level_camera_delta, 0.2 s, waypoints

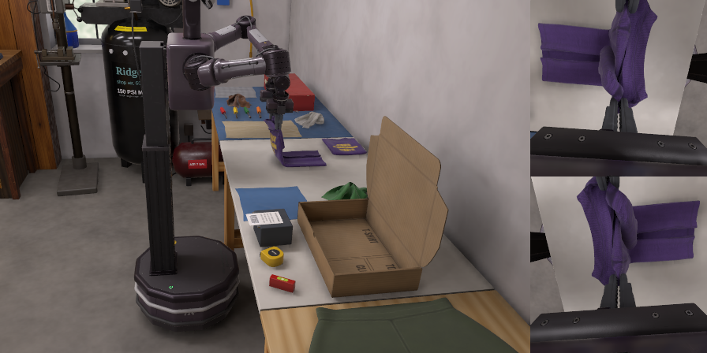R 85 706 1976, -2 99 10, 98 0 18, 3. L 61 707 2109, 2 99 -10, -99 0 -16, 3. Base. Camera 902, 2 43 90, 100 -4 0

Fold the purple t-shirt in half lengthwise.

R530500505500500500498 L531499506500500500499 B500500500
